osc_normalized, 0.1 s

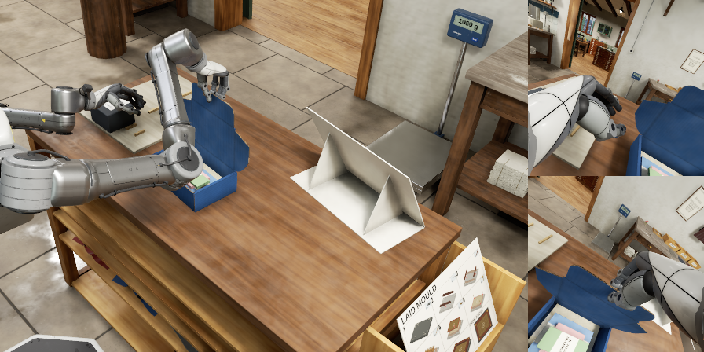R 743 6 291, 0 0 -100, 100 0 0, 0, tips 17 43 134, 25 55 135, 7 56 135, -11 56 132. L 613 227 195, 61 -62 -50, -76 -64 -14, 27, tips 15 -29 135, 24 -71 136, 6 -72 135, -12 -73 131. Base. Camera -164 -1187 1189, 54 56 -63, 75 -67 5

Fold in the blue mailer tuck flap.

[-0.004, -0.006, 0.004, 0.000, 0.000, 0.000, 1.00, 0.000, 0.000, 0.000, 0.000, 0.000, 0.000, 0.000, 0.000, 0.000, 0.000, 0.000, 0.000, -0.001, -0.004, 0.002, 0.000, 0.000, 0.000, 0.48, 0.000, 0.000, 0.000, 0.000, 0.000, 0.000, 0.000, 0.000, 0.000, 0.000, 0.000, 0.000, 0.000, 0.000, 0.000]
